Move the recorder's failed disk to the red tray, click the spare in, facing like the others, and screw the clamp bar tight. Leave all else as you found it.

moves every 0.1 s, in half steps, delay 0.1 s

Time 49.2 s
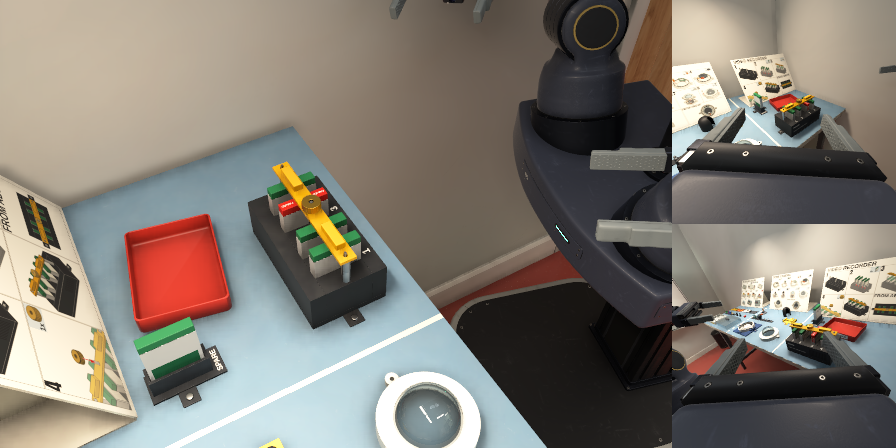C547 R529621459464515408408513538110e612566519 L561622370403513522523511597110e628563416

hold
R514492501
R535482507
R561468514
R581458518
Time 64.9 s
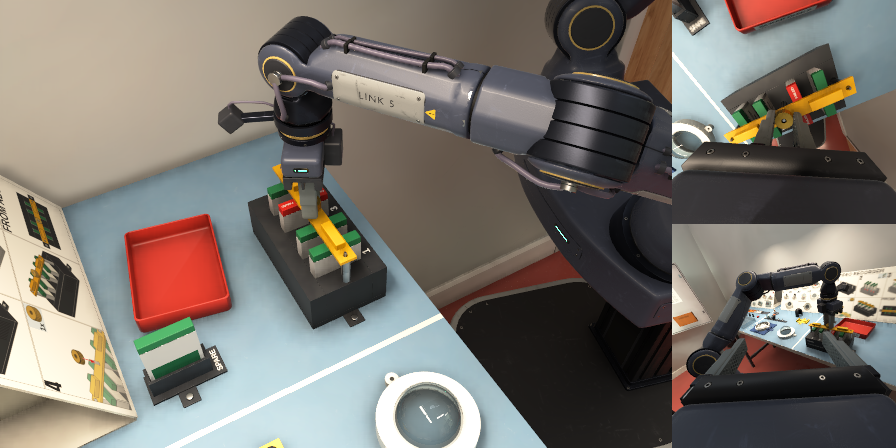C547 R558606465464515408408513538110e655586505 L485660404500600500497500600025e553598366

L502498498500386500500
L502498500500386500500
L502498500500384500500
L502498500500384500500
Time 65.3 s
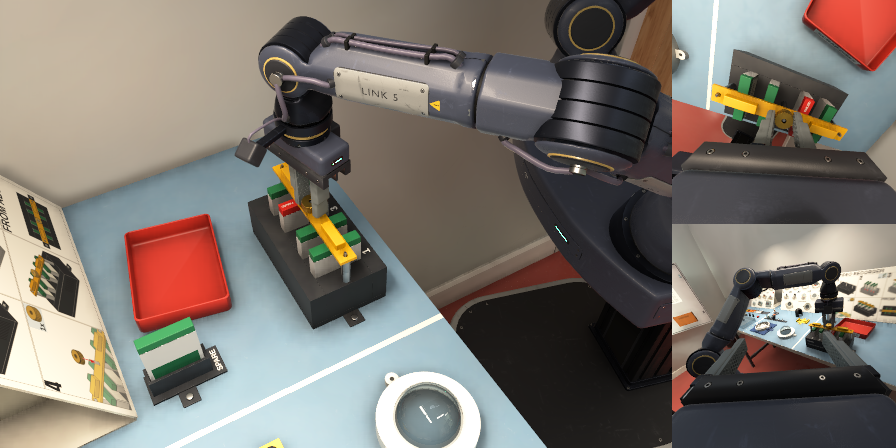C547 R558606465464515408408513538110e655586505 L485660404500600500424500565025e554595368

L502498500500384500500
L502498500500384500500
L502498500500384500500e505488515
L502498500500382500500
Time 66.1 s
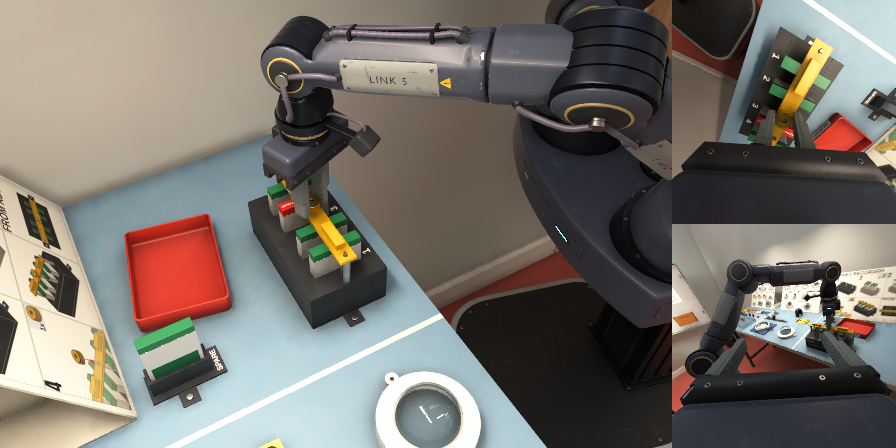C547 R558606465464515408408513538110e655586505 L485660404500600500451500413025e557588377

L502498498500384500500
L502498498500386500500
L502498498500384500500
L502498498500384500500e502494516
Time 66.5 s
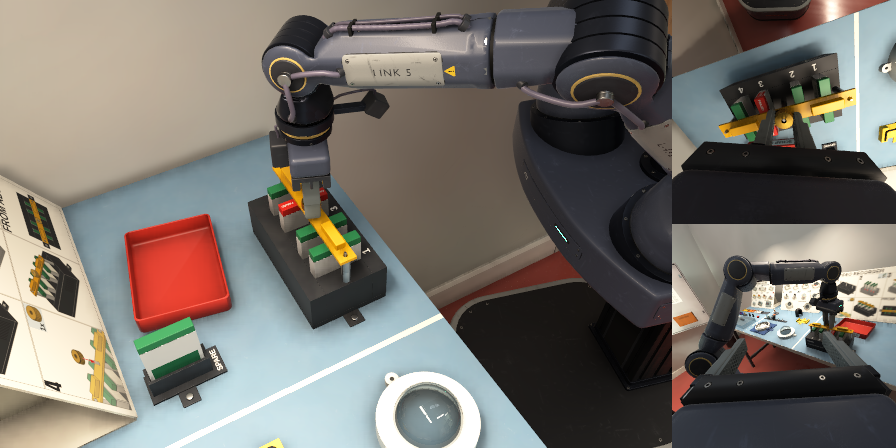C547 R558606465464515408408513538110e655586505 L485660404500600500533500406025e559585382

L502498498500386500500
L502498498500382500500
L502498498500384500500
L502498498500386500500
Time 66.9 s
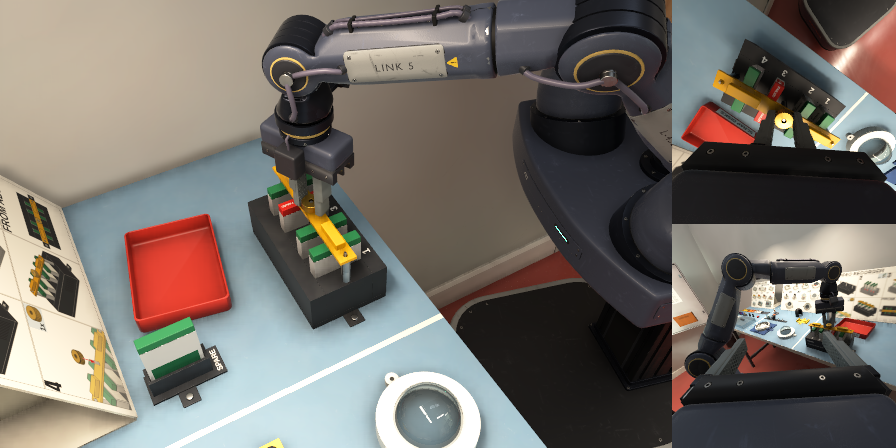C547 R558606465464515408408513538110e655586505 L485660404500600500588500452025e559584385

L502498498500386500500
L502498498500386500500
L502498498500384500500
L502498498500386500500
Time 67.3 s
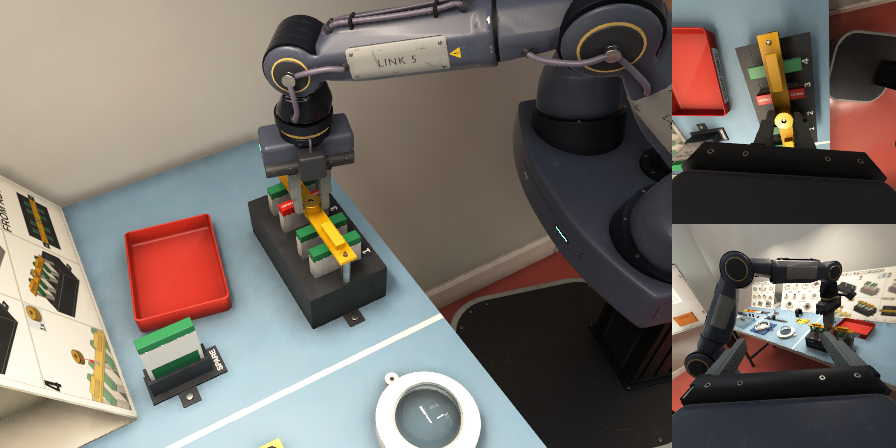C547 R558606465464515408408513538110e655586505 L485660404500600500595500532025e560583390

L502498498500394500500
L502498498500430500500
L502498498500472500500
hold
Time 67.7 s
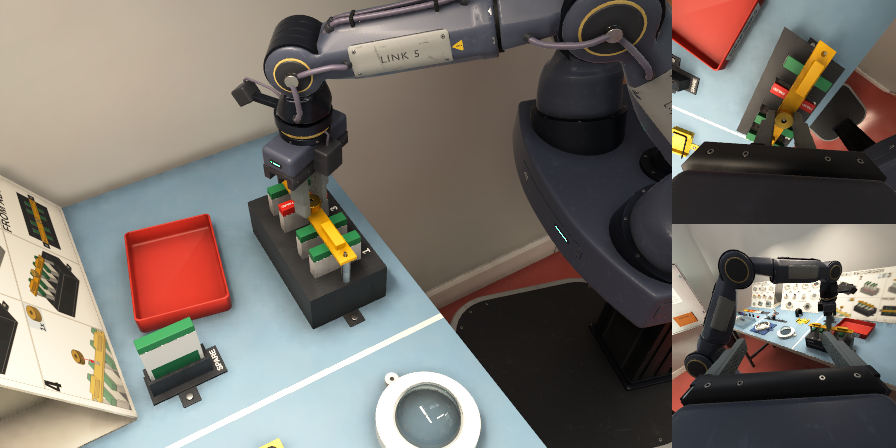C547 R558606465464515408408513538110e655586505 L485660404500600500559500581025e560582395

hold
L502498498500500500510
L502498498500500500509
hold
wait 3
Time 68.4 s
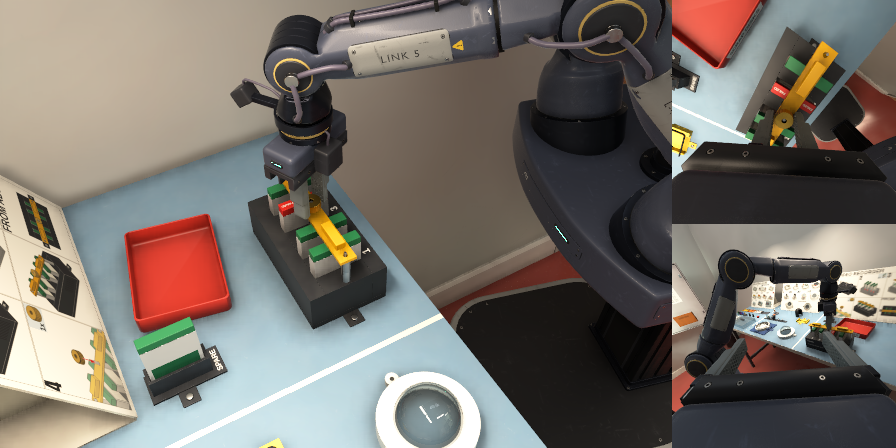C547 R558606465464515408408513538110e655586505 L485660404500600500559500581034e560582395

L502498500500508500500
L502500500500546500500
L502500500500588500500
L502498500500610500500
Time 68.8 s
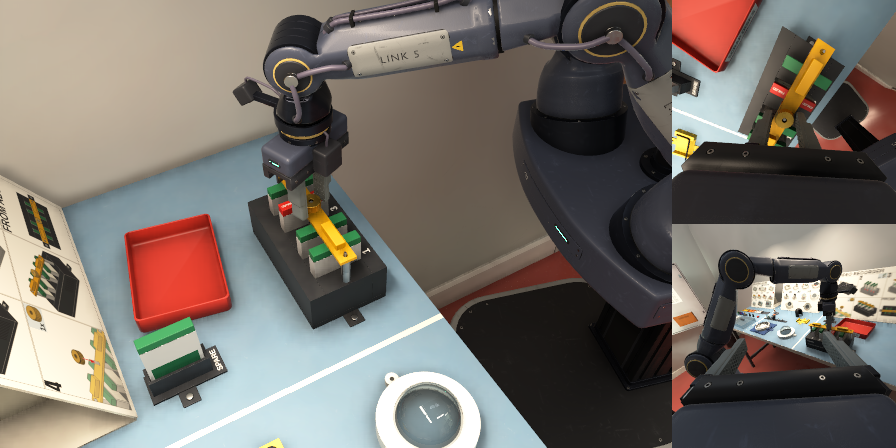C547 R558606465464515408408513538110e655586505 L485660404500600500574500567034e560582393

L502498500500616500500
L502498500500616500500e495506465
L502500500500616500500
L502500498500614500500
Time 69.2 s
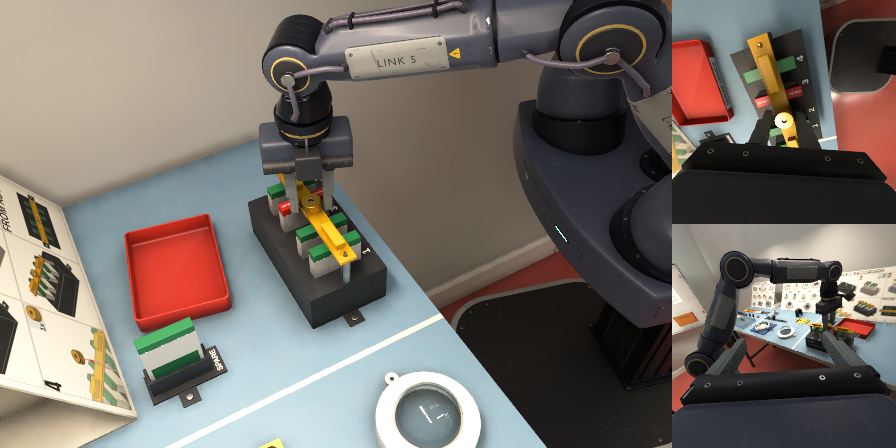C547 R558606465464515408408513538110e655586505 L485660404500600500599500489034e559584387

L504498500500614500500
L504498498500616500500
L502498498500616500500
L502500498500614500500
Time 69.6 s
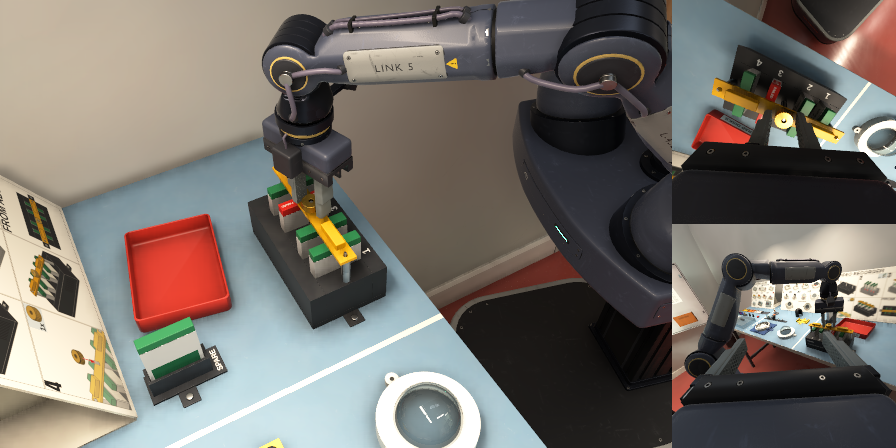C547 R558606465464515408408513538110e655586505 L485660404500600500559500420034e559585382

L502498500500616500500
L502498500500614500500
L502498500500618500500
L502500500500616500500
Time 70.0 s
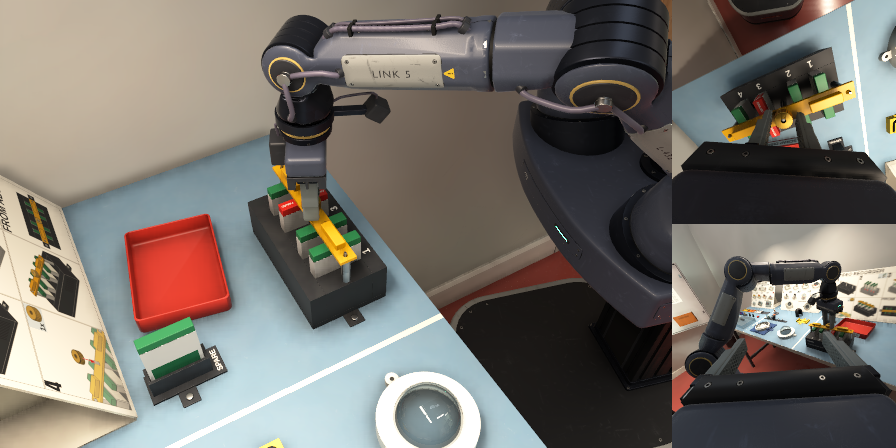C547 R558606465464515408408513538110e655586505 L485660404500600500490500400034e558586378

L502500500500616500500
L502500500500614500500
L502498500500616500500
L502498500500614500500e492518477
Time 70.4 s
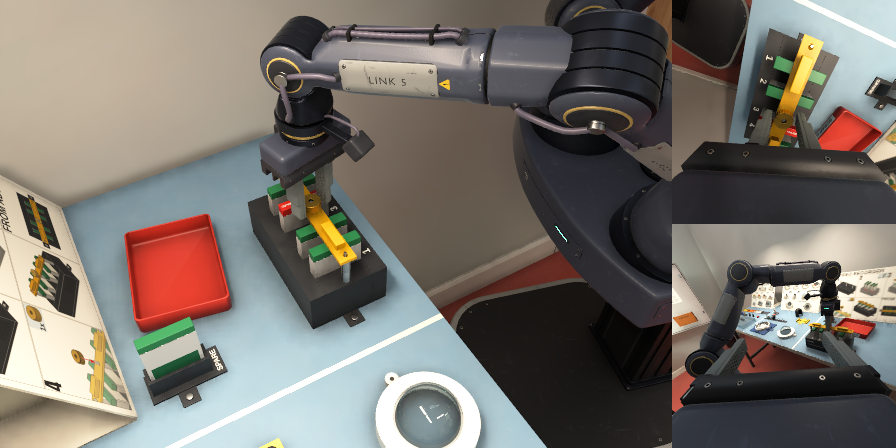C547 R558606465464515408408513538110e655586505 L485660404500600500419500441034e557589374

L502498500500614500500
L502500498500616500500
L502498500500616502500
L502498500500616502500
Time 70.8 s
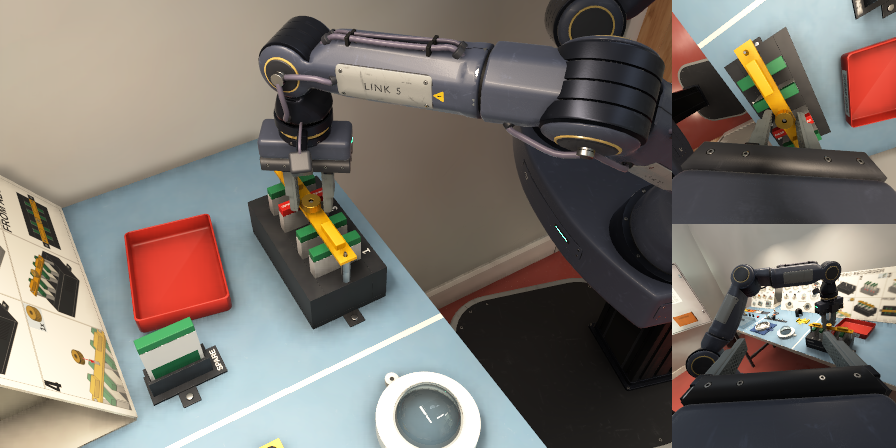C547 R558606465464515408408513538110e655586505 L485660404501600500404500529034e555593370

L502498500500616500500
L502500500500616500500
L502500500500616500500
L502498498500616500500e492520483
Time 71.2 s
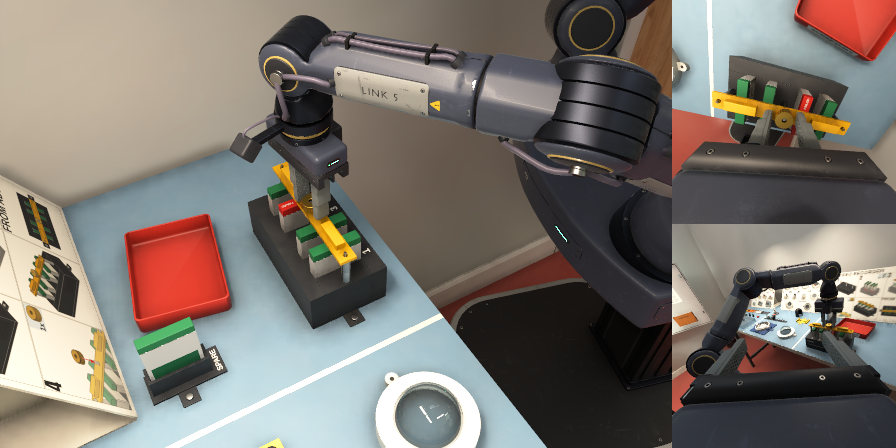C547 R558606465464515408408513538110e655586505 L485660404500600500448500586034e554595367

L502498500500608500500
L502498500500568500500
L502498500500526500500
hold
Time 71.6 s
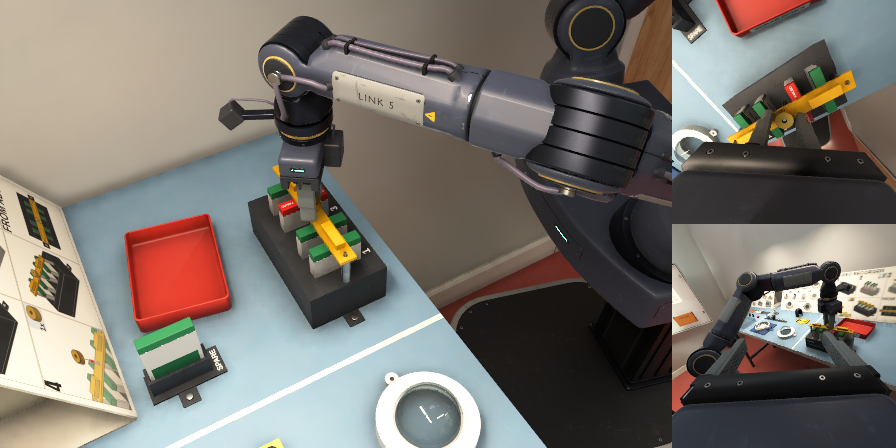C547 R558606465464515408408513538110e655586505 L485660404501600500517500599034e553599365

hold
L502500500500500502466
hold
L502498500500500500500
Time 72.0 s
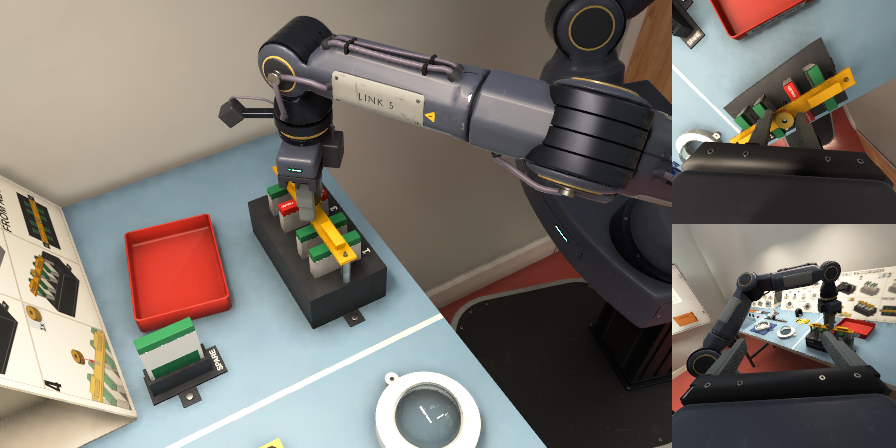C547 R558606465464515408408513538110e655586505 L485660404500600500519500598034e553599365

hold
hold
hold
L502498498500492500500
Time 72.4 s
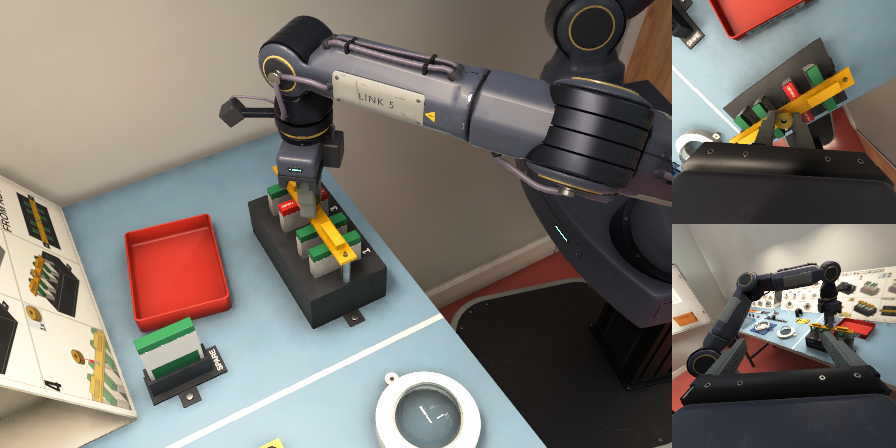C547 R558606465464515408408513538110e655586505 L485660404500600500519500598023e553599365

L502498498500454500500
L502498498500412500500
L502498498500390500500
L502498498500384500500
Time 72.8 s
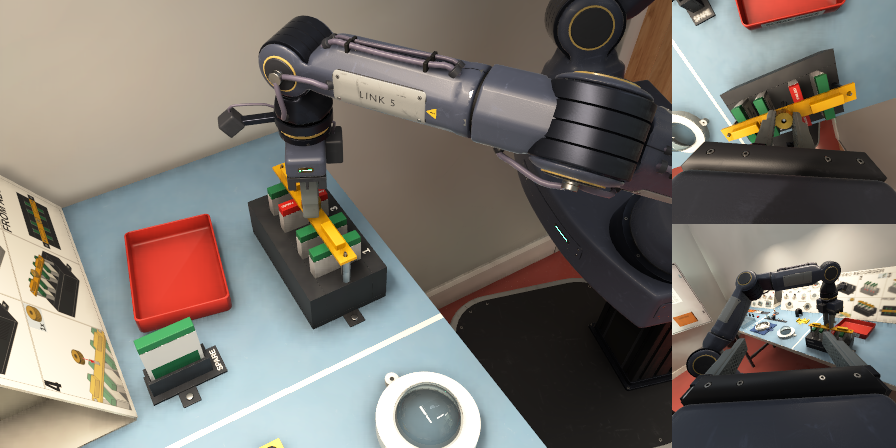C547 R558606465464515408408513538110e655586505 L485660404500600500478500597023e554596367

L502498500500382500500e505488511
L502498500500384500500
L502498500500386500500
L502498500500384500500
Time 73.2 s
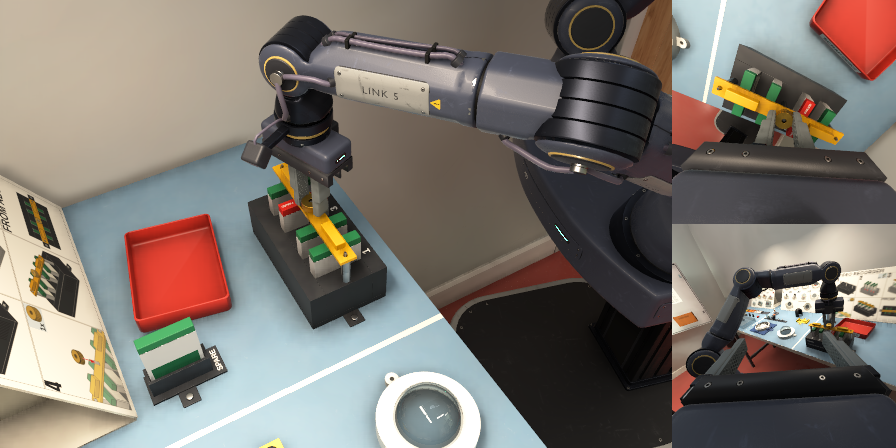C547 R558606465464515408408513538110e655586505 L485660404500600500412500548023e555593369

L502498500500384500500
L502498500500382500500
L502498500500386500500
L502498500500386500500
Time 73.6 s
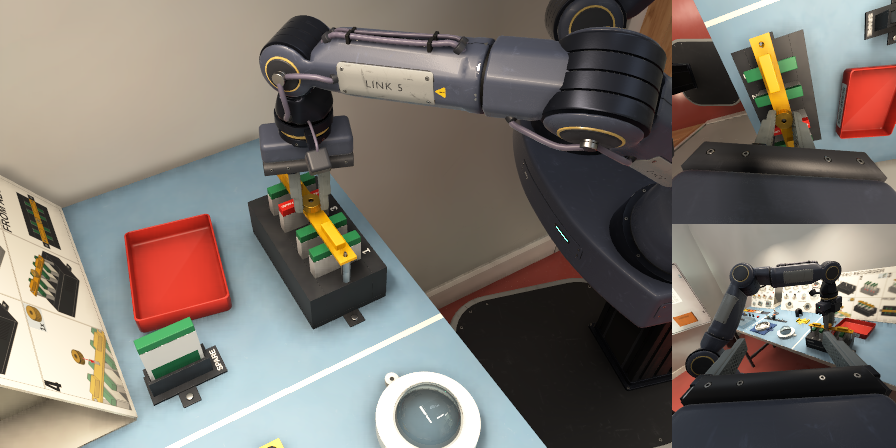C547 R558606465464515408408513538110e655586505 L485660404500600500406500467023e556590374

L502498498500386500500
L502498498500386500500
L502498498500384500500e505492515
L502498500500384500500
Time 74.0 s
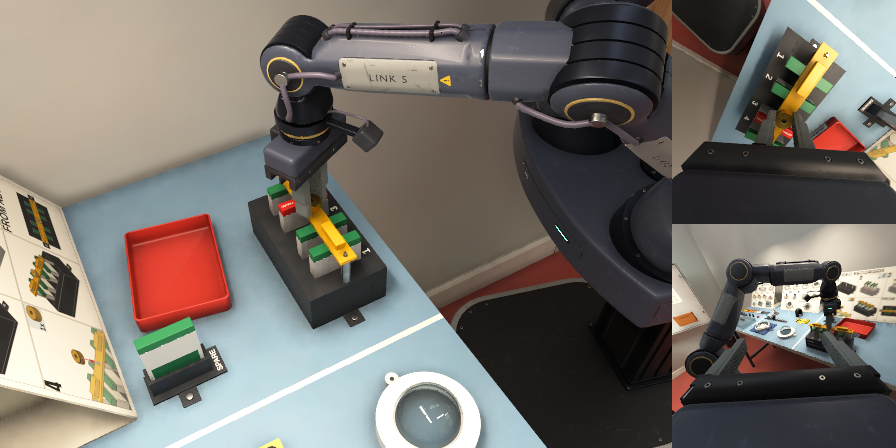C547 R558606465464515408408513538110e655586505 L485660404500600500460500408023e557587377

L502498500500384500500
L502498498500384500500
L502498498500386500500
L502498498500386500500
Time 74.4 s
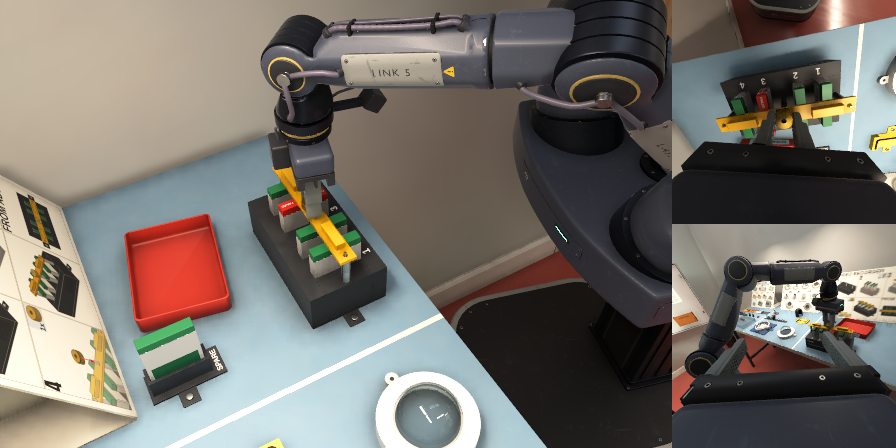C547 R558606465464515408408513538110e655586505 L485660404500600500532500405023e558586381

L502498498500384500500
L502498498500384500500
L502498498500386500500
L502498498500386500500
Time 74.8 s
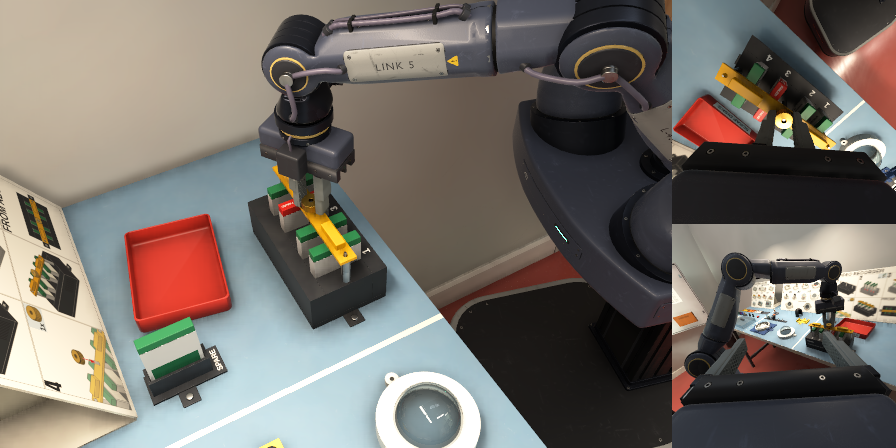C547 R558606465464515408408513538110e655586505 L485660404500600500595500470023e560583387

L502498498500386500500
L502498498500386500500
L502498498500382500500e502496520
L502498498500392500500
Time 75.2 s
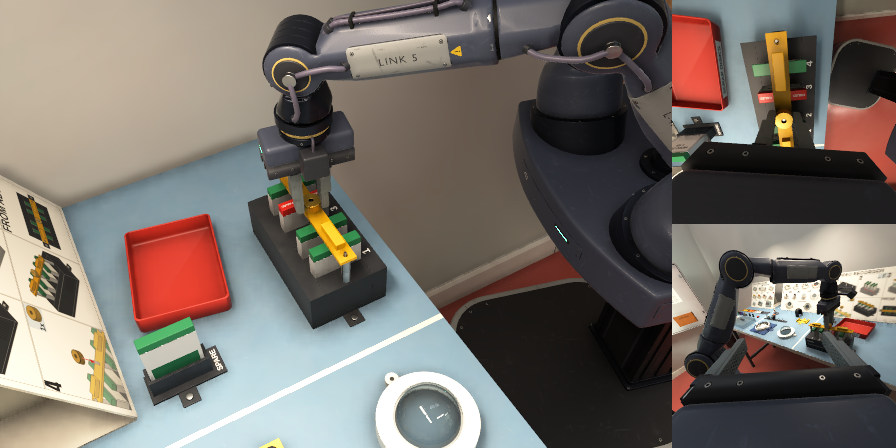C547 R558606465464515408408513538110e655586505 L485660404500600500586500550023e560582393

L502498498500430500500
hold
hold
hold
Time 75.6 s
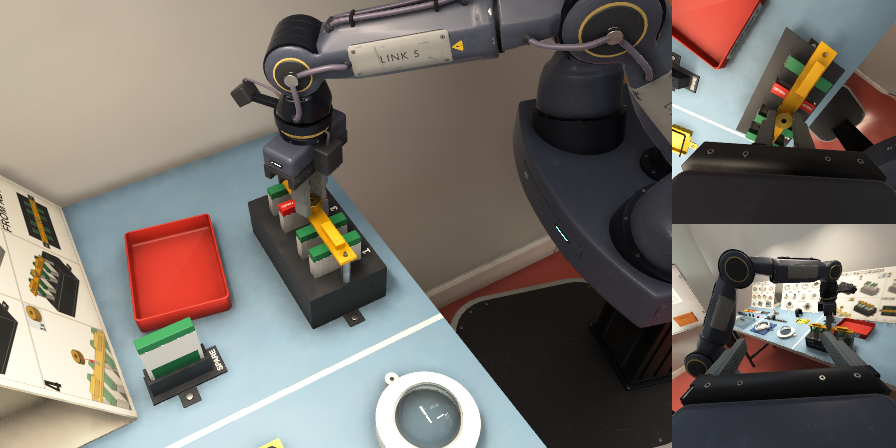C547 R558606465464515408408513538110e655586505 L485660404500600500559500581023e560582394

L502498498500500500511
hold
hold
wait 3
L502498500500526500500
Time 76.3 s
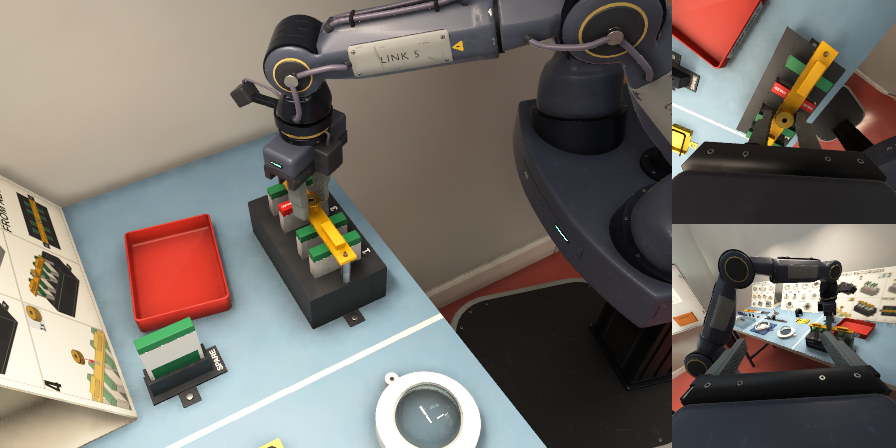C547 R558606465464515408408513538110e655586505 L485660404500600500559500581034e560582394

L502498500500570500500
L502498500500602500500
L502500500500614500500
L502500500500616500500
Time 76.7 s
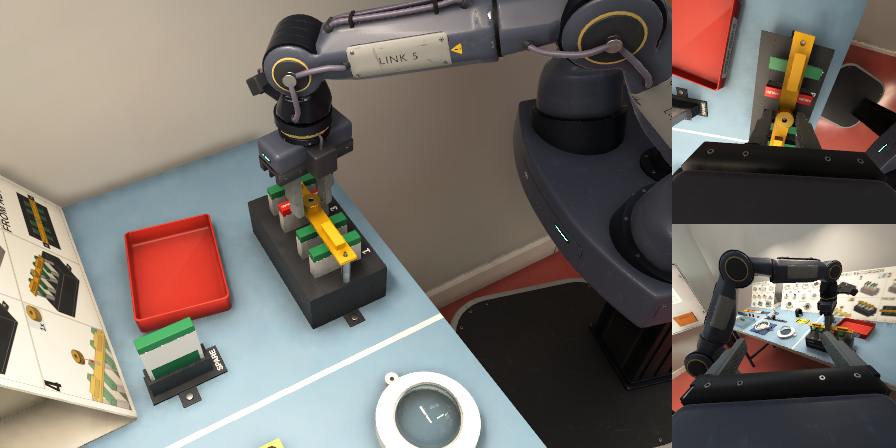C547 R558606465464515408408513538110e655586505 L485659404500600500591500540034e560583390

L502498500500614500500
L502498498500614500500
L502498498500616500500
L504500500500614500500
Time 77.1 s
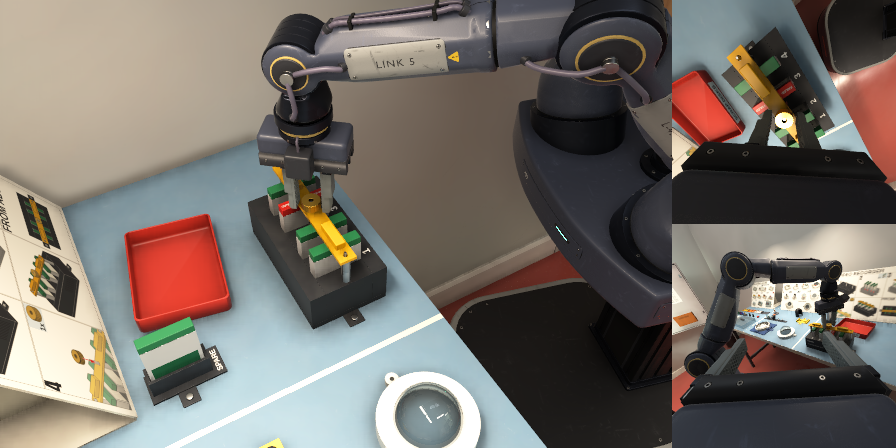C547 R558606465464515408408513538110e655586505 L485659404500600500595500469034e559583387

L502500500500614500500
L502498500500616500500e493512471
L502498500500614500500
L502498498500616500500
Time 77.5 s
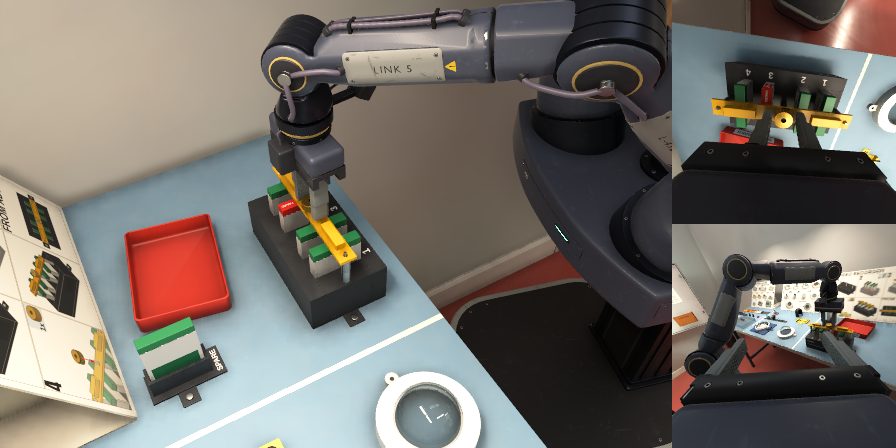C547 R558606465464515408408513538110e655586505 L485659404500600500541500409034e558585381

L502500500500614500500
L502500500500614500500
L502500500500616500500
L502498500500614500500
